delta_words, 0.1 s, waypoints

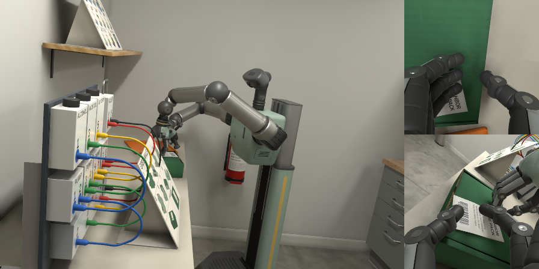R -95 484 1898, 22 22 -95, -71 -63 -31, 19, tips 0 -19 145, 23 97 134, 0 17 147, -23 100 132. L -170 508 1772, -11 99 -1, -97 -11 -22, 21, tips 0 20 145, 23 -18 147, 0 -19 147, -23 -19 147. Base. Camera 1451, 3 21 98, 99 -13 0

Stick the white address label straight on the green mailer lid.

R left 1 down 1 tipaway 0 open 97t500449501i500481511m500551500r500477514 L left 3 down 9 near 3 tipnear 1 tipleft 1 close 1t500500501i500500500m500501499r500503501 B500500500
